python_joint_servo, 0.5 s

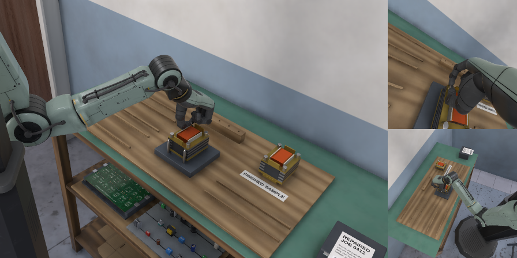R joints 78 8 103 11 -75 -17, 249 -514 88, 1 0 -100, 50 -87 1, 0, tips 24 43 128, 32 67 131, 8 53 85, -13 49 75. Torso joints 752. Base. Camera -632 -324 744, 79 -18 -59, -16 -98 9
arm.servo_j([1.357, 0.136, 1.806, 0.192, -1.316, -0.294])
arm.gripper.move(0.000)
arm.move_thumb(0.024, 0.043, 0.128)
arm.move_index(0.032, 0.067, 0.131)
arm.move_middle(0.008, 0.053, 0.085)
arm.move_ring(-0.013, 0.049, 0.075)
torso.move(0.752)
base.move(0.000, 0.000, 0.000)

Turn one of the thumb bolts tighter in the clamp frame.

arm.servo_j([1.270, 0.108, 1.842, -0.052, -1.305, 0.095])
arm.move_thumb(0.025, 0.058, 0.120)
arm.move_index(0.027, 0.052, 0.122)
arm.move_middle(0.008, 0.053, 0.078)
arm.move_ring(-0.013, 0.050, 0.071)
